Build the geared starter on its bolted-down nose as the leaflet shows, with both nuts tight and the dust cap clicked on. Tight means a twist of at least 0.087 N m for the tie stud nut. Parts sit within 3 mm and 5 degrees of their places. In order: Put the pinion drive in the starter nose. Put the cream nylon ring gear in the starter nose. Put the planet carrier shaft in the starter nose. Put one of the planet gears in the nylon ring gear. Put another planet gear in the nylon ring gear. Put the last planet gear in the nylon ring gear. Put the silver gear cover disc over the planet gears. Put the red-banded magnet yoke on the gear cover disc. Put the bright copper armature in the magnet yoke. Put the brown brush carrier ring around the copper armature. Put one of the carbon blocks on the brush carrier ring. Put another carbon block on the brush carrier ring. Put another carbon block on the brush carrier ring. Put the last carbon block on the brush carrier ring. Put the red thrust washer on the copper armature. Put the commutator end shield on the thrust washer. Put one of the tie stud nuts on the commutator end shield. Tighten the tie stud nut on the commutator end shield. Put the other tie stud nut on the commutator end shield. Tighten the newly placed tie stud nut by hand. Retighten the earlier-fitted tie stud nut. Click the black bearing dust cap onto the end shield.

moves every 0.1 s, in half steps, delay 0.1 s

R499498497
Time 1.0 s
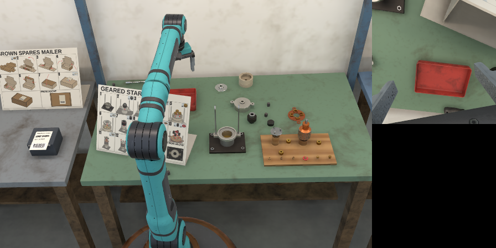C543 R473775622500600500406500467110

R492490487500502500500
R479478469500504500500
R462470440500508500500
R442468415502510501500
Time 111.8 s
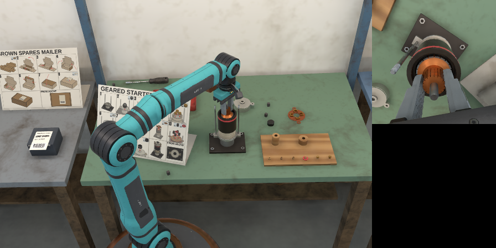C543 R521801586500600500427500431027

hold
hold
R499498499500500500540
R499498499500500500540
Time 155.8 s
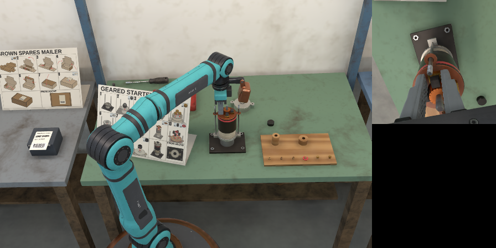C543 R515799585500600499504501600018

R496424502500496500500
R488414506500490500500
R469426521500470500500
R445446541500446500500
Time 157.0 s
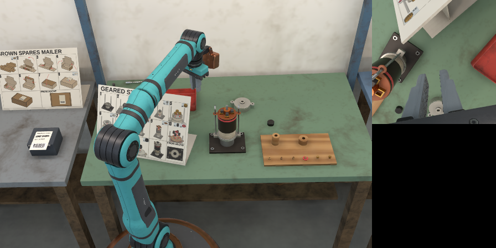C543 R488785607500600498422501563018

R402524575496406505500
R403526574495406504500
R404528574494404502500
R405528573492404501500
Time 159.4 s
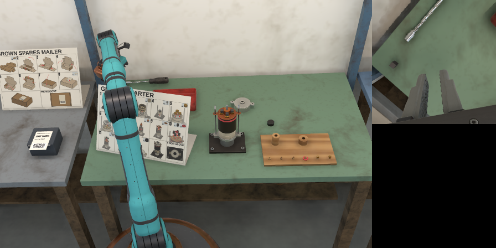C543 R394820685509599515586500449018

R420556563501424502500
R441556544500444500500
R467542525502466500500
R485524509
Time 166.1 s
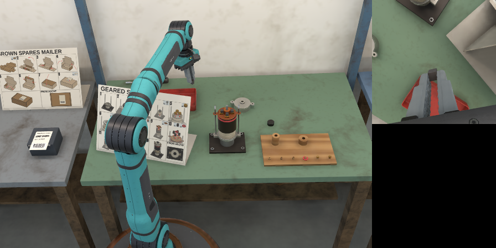C543 R487783618511599488427500432011

R596476425498562499500
R594480423498562499500
R594484423499562497500
R591492426499562497500
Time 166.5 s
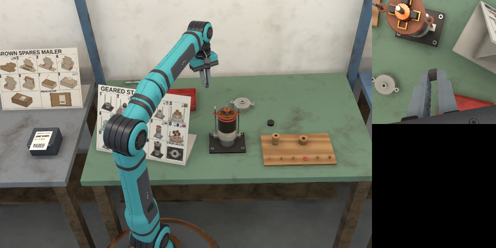C543 R503779606506599484407499462011

R588504430501558498500
R575524441500548500500
R552550459500534500500
R530568476
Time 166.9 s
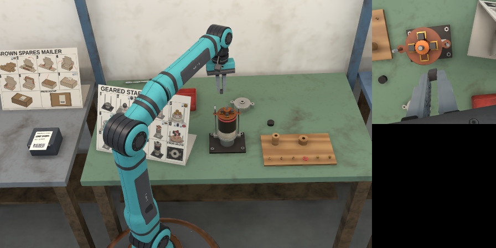C543 R518780594501599483400500495011

R512574488500508498500
R504560494
hold
R500514498500500500500
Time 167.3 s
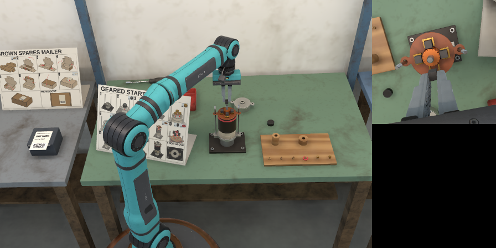C543 R522792592500599483400500503011

hold
hold
hold
hold
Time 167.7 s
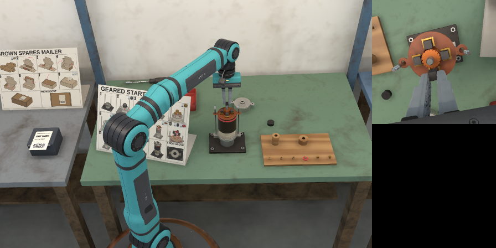C543 R522793592499598483400500503011

hold
R498496496
R496496496
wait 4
R500502498
R500506498
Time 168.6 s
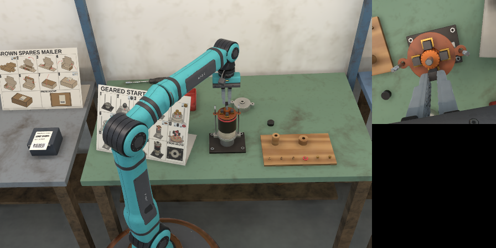C543 R521793592499598483400500503011

R500510498
R498510498
R498512498
R498512498
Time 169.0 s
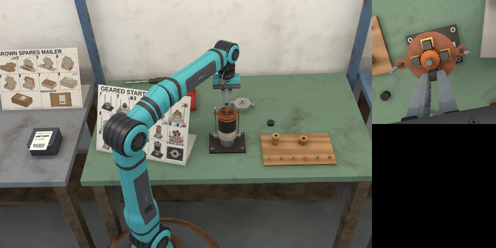C543 R521795592499598482400500503011

R498512498
R498512498
R498512498
R500510496
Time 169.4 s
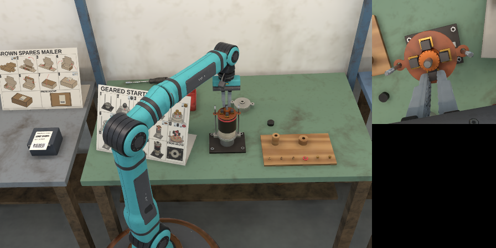C543 R521798592499598483400500503011

hold
hold
hold
R498498498500500500510
R498498498500500500507
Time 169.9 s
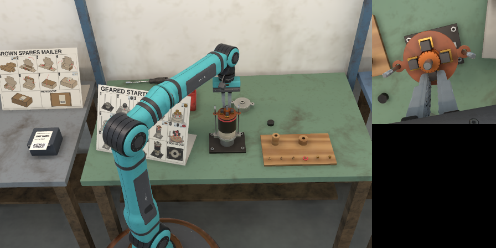C543 R521799592499598483400500503011

hold
hold
hold
hold
R500482498
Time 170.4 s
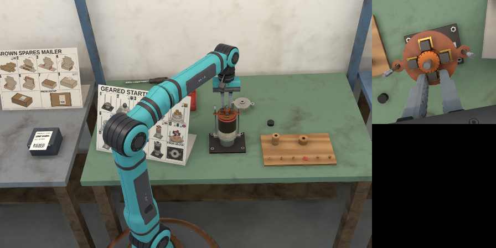C543 R521799592499598482400500503018

R500454498
R502430496
R508416492500502500500
R530424481500508500500
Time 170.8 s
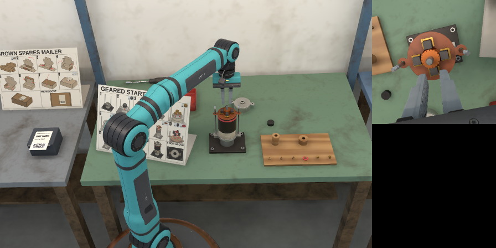C543 R522790591499598483400500504018

R559446469500518500500
R587474457502526500500
R607500448504530498500
R613518444508532497500
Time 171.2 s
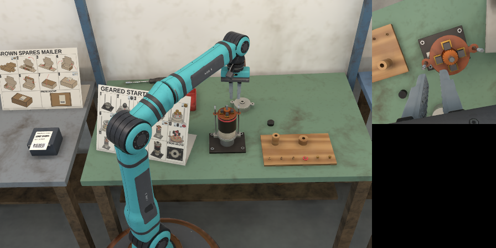C543 R532784587497599484401500514018

R615534445514532496500
R616544447517532495500
R615548447518532491500
R614554447516532491500
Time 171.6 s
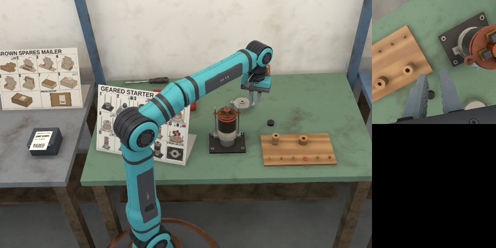C543 R553790577497600493406499534018

R613558448514532493500
R611562448510530494500
R609566449505530496500
R606570449503530496500
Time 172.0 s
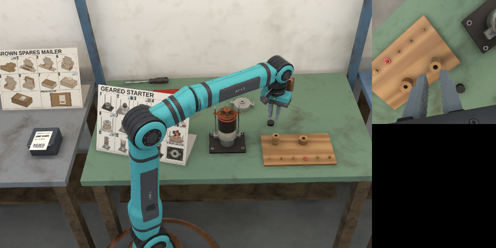C543 R572800569499600500413499550018

R603574450501530497500
R601578450499528498500
R596584452499526498500
R590590456499524498500
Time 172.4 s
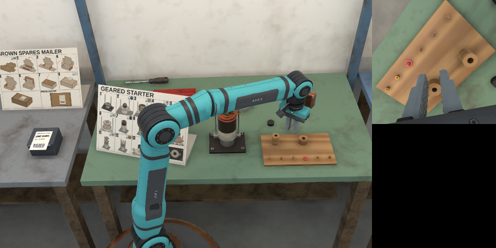C543 R587811562499600500422500562018

R581596459500524497500
R563594468501518499500
R540584478501512499500
R521562487
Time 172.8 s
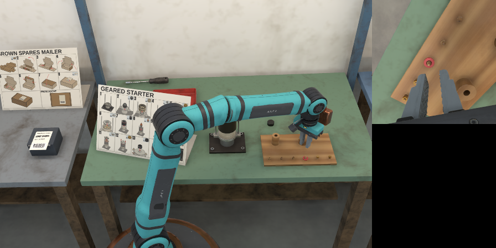C543 R600827556500600500430500572018

R507534493
hold
R499502499
hold
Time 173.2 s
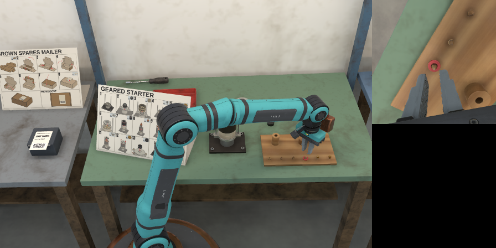C543 R602833555500600500431500573018

hold
R499506499500500500518
R499514499
R500520497
R500520497
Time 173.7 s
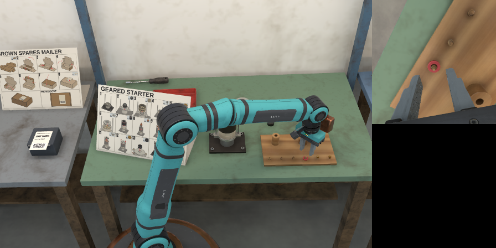C543 R601835556500600500431500573036

R499522499
R499524499
R499534499
R500540497
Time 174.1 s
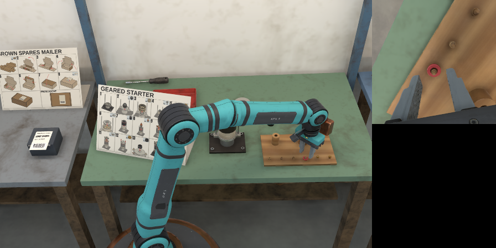C543 R602839556500600500431500573036

R497532497
hold
R499504499
hold
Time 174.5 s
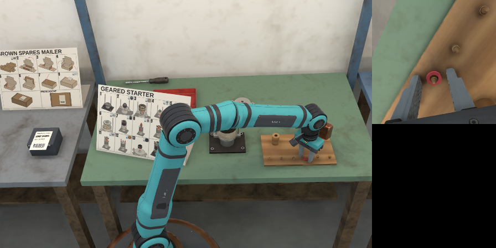C543 R601844555500600500431500573036

hold
hold
R500496497500500500464
hold
hold
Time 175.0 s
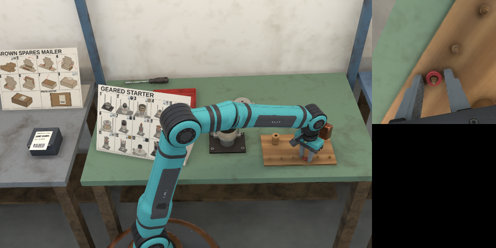C543 R602844555500600500431500573021

R499498499
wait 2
R499492499
R499466499
R497434497
R492400500
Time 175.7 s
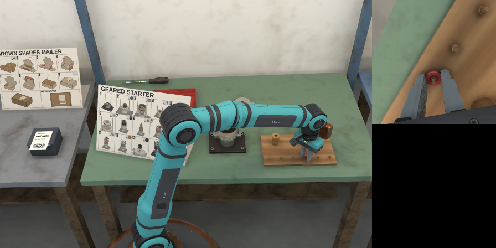C543 R602843556500600500431500573021

R479380505
R455376515
R431384523
R409396529
